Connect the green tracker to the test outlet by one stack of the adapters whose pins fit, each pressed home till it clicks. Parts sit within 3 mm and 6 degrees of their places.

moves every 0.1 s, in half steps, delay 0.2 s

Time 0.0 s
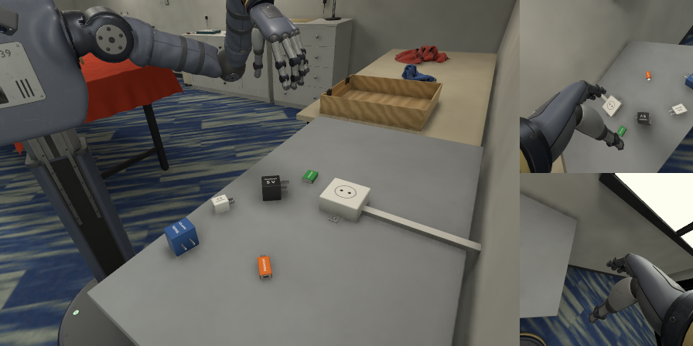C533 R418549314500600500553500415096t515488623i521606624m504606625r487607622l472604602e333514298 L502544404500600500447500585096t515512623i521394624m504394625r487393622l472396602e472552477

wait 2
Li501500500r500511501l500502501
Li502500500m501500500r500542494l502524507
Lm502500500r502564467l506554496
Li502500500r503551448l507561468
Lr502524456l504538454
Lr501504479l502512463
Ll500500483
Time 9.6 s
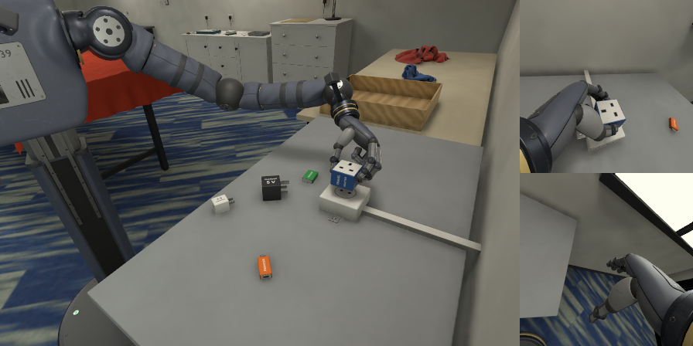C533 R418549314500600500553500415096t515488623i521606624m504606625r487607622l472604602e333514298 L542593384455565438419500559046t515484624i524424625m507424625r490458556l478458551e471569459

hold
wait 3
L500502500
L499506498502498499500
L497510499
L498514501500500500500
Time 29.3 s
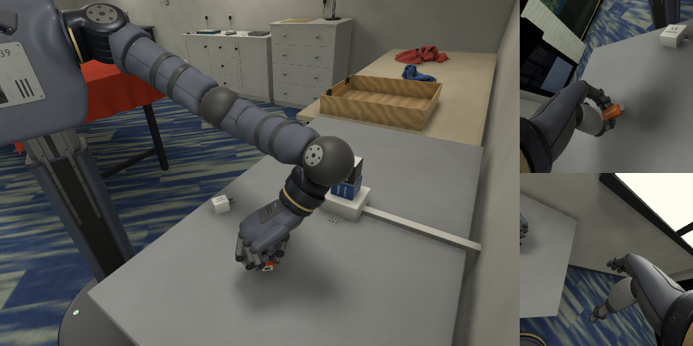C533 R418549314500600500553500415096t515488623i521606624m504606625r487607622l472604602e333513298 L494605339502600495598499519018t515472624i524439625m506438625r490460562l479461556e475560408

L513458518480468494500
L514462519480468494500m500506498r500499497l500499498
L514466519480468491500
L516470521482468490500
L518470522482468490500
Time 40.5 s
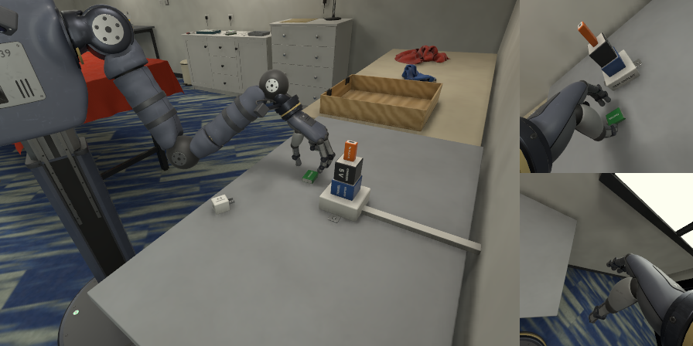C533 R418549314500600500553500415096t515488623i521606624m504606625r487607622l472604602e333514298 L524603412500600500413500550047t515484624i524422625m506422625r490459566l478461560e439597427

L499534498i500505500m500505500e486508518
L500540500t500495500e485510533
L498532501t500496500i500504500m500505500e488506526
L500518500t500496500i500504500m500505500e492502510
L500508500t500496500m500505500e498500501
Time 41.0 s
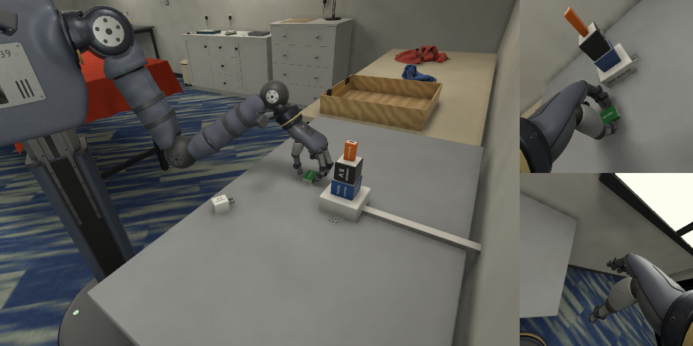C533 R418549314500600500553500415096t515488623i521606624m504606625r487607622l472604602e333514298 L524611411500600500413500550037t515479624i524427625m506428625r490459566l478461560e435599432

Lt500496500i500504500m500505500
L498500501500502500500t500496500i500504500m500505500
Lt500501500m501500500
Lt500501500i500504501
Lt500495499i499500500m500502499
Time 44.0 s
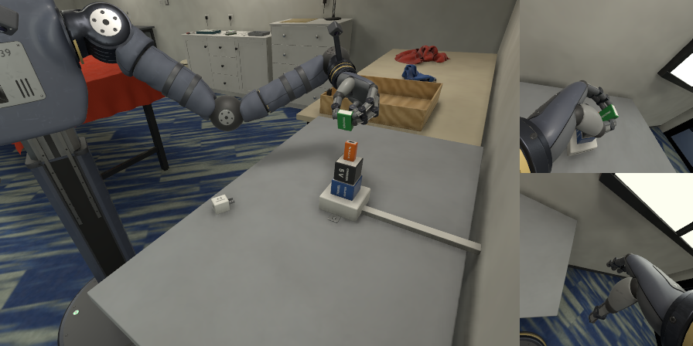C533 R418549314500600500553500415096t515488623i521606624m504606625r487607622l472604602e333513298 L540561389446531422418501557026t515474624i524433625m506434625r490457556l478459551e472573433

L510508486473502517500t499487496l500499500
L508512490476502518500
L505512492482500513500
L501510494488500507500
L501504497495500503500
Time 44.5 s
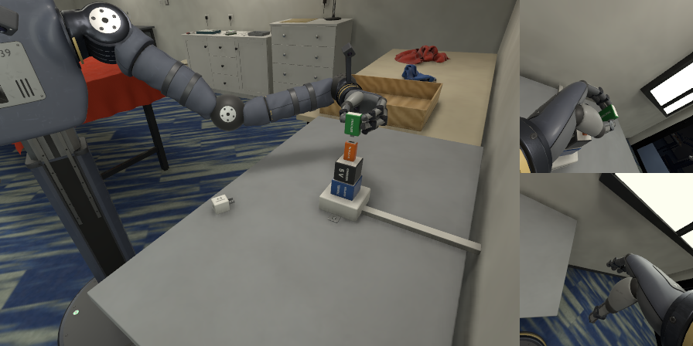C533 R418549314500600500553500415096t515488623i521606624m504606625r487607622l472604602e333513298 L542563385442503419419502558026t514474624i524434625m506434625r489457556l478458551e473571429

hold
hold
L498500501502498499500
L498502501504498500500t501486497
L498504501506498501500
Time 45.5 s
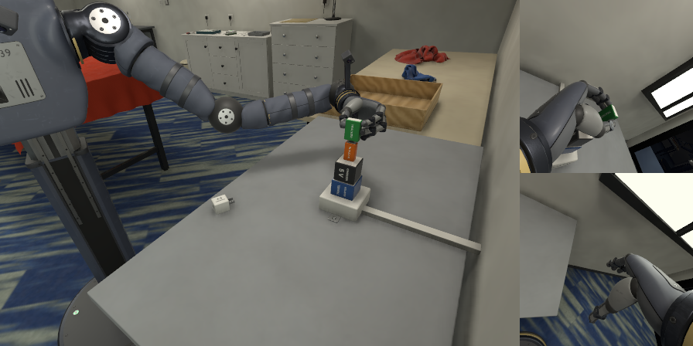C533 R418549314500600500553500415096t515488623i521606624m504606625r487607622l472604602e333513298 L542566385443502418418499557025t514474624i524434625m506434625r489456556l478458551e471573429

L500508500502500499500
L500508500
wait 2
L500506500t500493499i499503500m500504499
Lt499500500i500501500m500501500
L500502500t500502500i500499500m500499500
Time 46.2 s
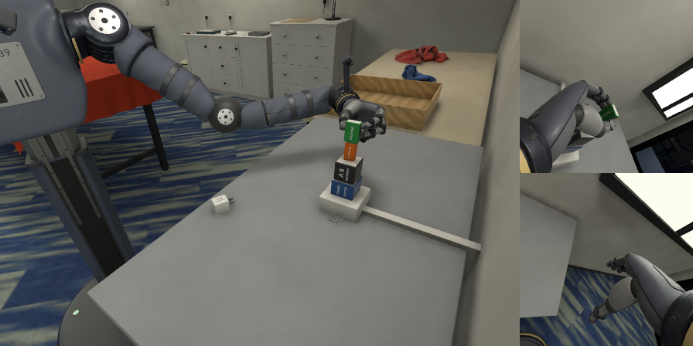C533 R417549314500600500553500415096t515488623i521606624m504606625r487607622l472604602e333513298 L542566385444503417417500556026t515474624i524433626m507433626r489456556l478458551e472573429

L499498498t499503500i500497500m500497500
L499490498503500498500t500503500i500496500m500496500
L497482499508500495500t500507500i500492500m500491500r500501502l500501501
L498468501512500490500t500509500i500491500m500490500r501503504l501502505
L498460501518500487500r500502507l501501503
L498460501521500484500i500496500r500500504l501502505
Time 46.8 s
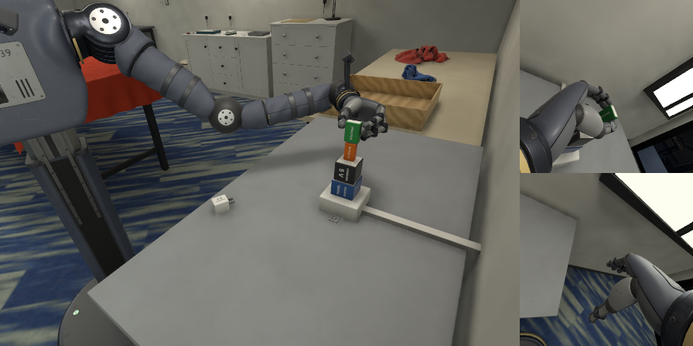C533 R418549314500600500553500415096t515488623i521606624m504606625r487607622l472604602e333513298 L542564385444508418417499556039t515480624i524426626m507426626r490457557l478458551e472572430

L492466503522500486500r500500503l500500503
L481476507522500486500r500500502
L472486513519500486500r500500502l500500502
L471496514516500488500r500500502
L472502513514500491500r500500502
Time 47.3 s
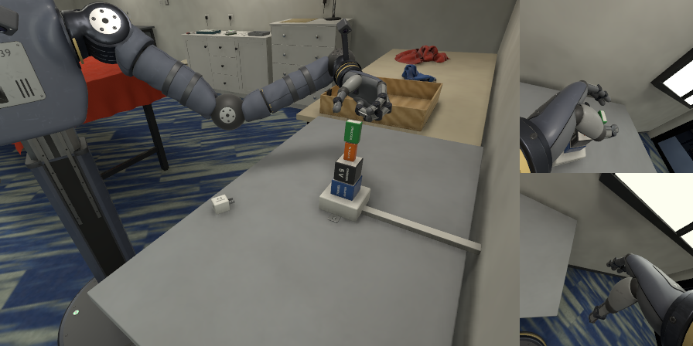C533 R418549314500600500553500415096t515488623i521606624m504606625r487607622l472604602e333513298 L539556386447532422417499556050t515486624i524421626m507420626r490459563l478460557e472572432

L481510507508502495500l501500501
L492516503r500501501
L498518501r500501501
L500520500m499500500l500501501
L500526500
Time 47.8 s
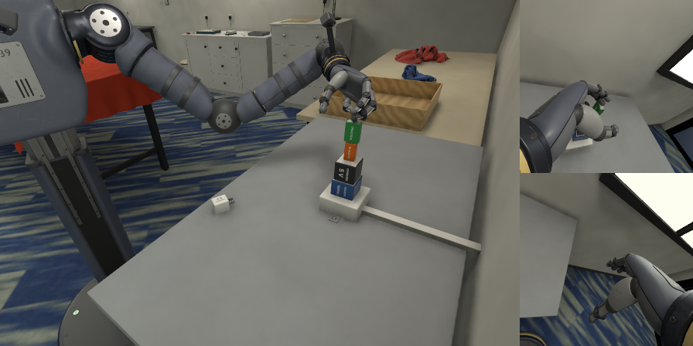C533 R418549314500600500553500415096t515488623i521606624m504606625r487607622l472604602e333513298 L535558389449541425417500556051t515486624i524421626m508421626r490459565l479460559e469576434

L502532499m497501500
L502534496m495502500
L504532495
L505530497m493503500
Lm492504500
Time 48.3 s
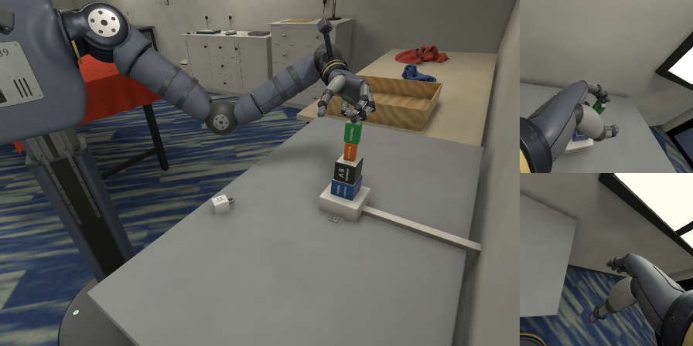C533 R417548314500600500553500415096t515488623i521606624m504606625r487607622l472604602e333513298 L534560389450540424417504556052t515486624i524421626m511418625r490460566l478461560e468577434

Lm491505500
L505530497
Lm491506501
Lm491507501
Lm490507500
L504526495m490508500
L504520495
L504506500m491509499
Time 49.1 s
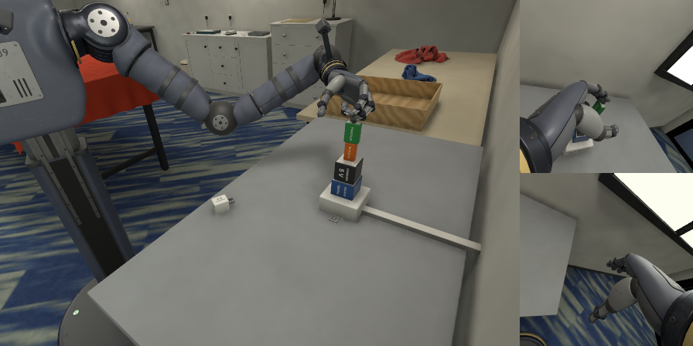C533 R416548314500600500553500415096t515488623i521606624m504606625r487607622l472604602e333513298 L534560389450540423418505556052t515486624i524421626m509418626r490460566l478461560e468577434

L505492504
L507476512e516484521
L511462526t500504500i500496500m496502499e521476534
L514452545t500512500i500487500m501485501e525466543
L518452562t500520500i500480500m505475501e524460558
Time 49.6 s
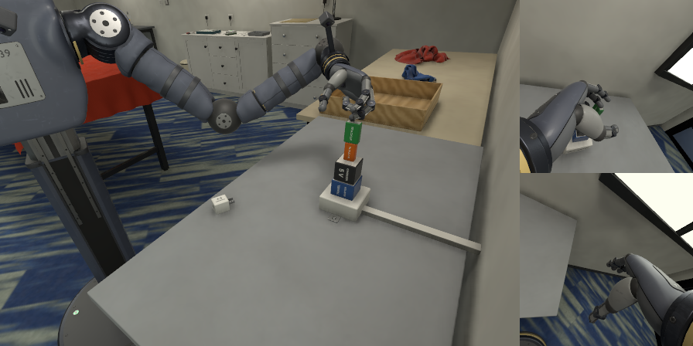C533 R418549314500600500553500415096t515488623i521606624m504606625r487607622l472604602e333514298 L535555390448541425418501557048t515486624i524421626m500426625r490460566l478461560e472574438

L520460573t500522498i499481499m506472500e522460564
L520468573t500515498m505481499e516462563
L515478557i500493498m503491499e510470546
L509486537i500496499e506480525
L502494515
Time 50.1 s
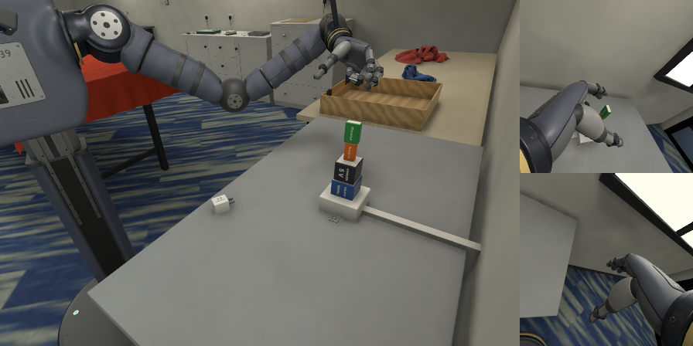C533 R418549314500600500553500415096t515488623i521606624m504606625r487607622l472604602e333514298 L540544408448541425417500556096t515511623i523398625m505395625r490460566l478461560e477564453

hold
hold
hold
hold
hold
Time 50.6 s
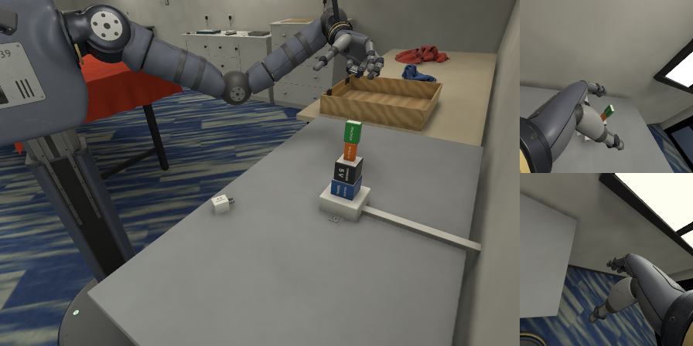C533 R418549314500600500553500415096t515488623i521606624m504606625r487607622l472604602e333514298 L541543411448541425418500557096t515512623i524394624m506394625r490460566l478461560e477562454

L500500500
hold
hold
hold
hold
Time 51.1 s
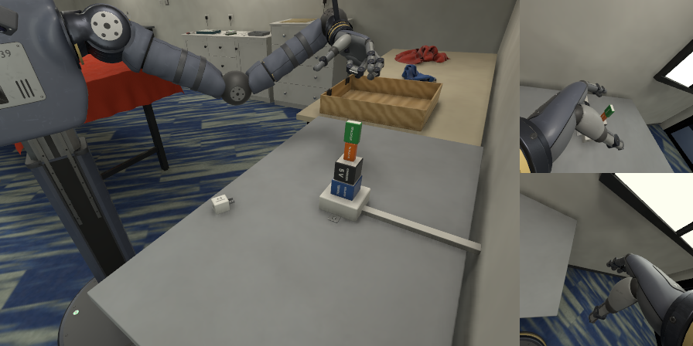C533 R418549314500600500553500415096t515488623i521606624m504606625r487607622l472604602e333514298 L541543411448541425418500557096t515512623i524394624m506394625r490460566l478461560e477562454

hold
hold
hold
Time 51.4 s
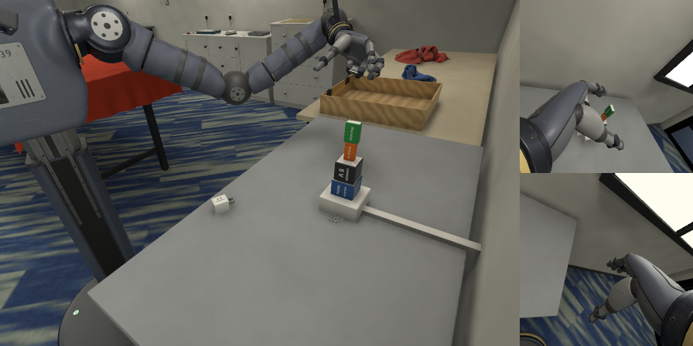C533 R418549314500600500553500415096t515488623i521606624m504606625r487607622l472604602e333514298 L541543411448541425418500557096t515512623i524394624m506394625r490460566l478461560e477562454

hold
hold
hold
hold
hold
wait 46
done
